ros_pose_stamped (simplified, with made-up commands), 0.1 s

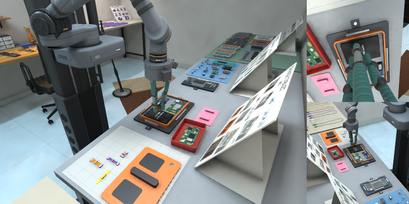R 460 -7 80, -1 -1 -100, -87 -50 1, 26. Base. Camera 800 -538 488, -48 71 -52, 83 55 -2
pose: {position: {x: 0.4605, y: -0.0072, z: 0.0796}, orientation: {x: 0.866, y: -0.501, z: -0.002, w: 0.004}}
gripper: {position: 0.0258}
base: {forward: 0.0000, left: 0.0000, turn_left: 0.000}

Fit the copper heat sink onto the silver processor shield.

pose: {position: {x: 0.4744, y: 0.0511, z: 0.0736}, orientation: {x: 0.866, y: -0.500, z: -0.002, w: 0.001}}
gripper: {position: 0.0001}
